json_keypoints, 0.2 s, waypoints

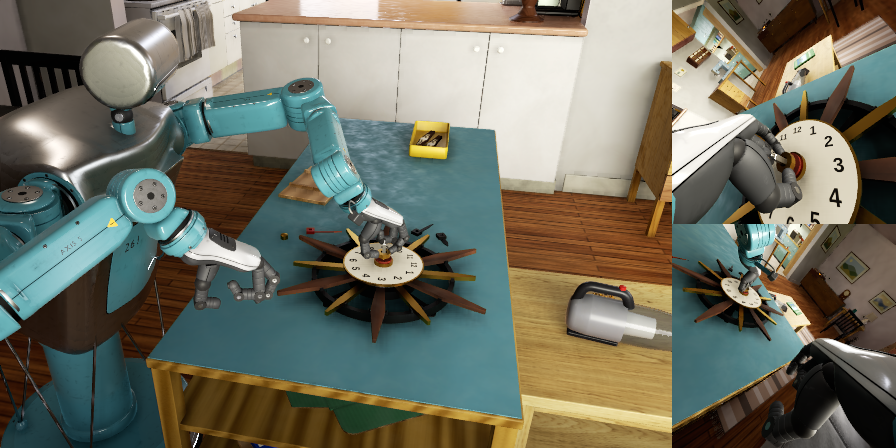R 499 -263 163, 0 0 -100, 91 42 0, 28, tips 16 17 107, 17 77 107, 6 44 74. L 666 101 58, 0 1 -100, -77 -63 0, 11, tips 17 -28 107, 18 -64 108, 6 -44 67. Base. Camera 772 -893 655, -18 87 -47, 98 21 1
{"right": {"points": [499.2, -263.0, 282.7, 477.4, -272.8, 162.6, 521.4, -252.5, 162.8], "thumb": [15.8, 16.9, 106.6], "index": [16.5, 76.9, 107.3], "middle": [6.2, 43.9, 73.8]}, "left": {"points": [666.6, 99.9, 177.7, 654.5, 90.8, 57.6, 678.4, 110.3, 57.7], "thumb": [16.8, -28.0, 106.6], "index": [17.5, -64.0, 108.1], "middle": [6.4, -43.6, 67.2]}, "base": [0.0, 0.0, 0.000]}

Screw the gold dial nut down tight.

{"right": {"points": [499.6, -262.9, 282.7, 477.8, -272.8, 162.6, 521.9, -252.4, 162.7], "thumb": [15.7, 16.9, 106.5], "middle": [6.2, 44.0, 73.5]}, "left": {"points": [669.2, 100.3, 176.7, 659.0, 98.7, 56.7, 678.5, 103.2, 56.6], "thumb": [17.0, -31.7, 104.9], "index": [18.5, -57.5, 105.6], "middle": [6.4, -43.6, 65.5]}}
